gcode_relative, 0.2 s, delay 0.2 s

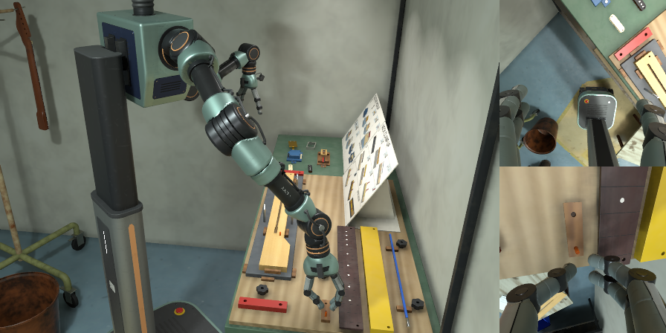R 155 -721 77, 5 -23 -97, 68 -70 20, 13, tips 0 -16 146, 12 14 147, -12 14 146. L 594 181 304, 0 0 -100, 0 -100 0, 126, tips 0 75 145, 12 -74 147, -12 -74 147. Base. Camera -605 -1371 936, 55 72 -42, 79 -61 0

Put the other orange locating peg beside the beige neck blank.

T1 G91 G1 X0.3 Y0.9 Z-10.2 A0.0 B0.0 C0.0 S13.6
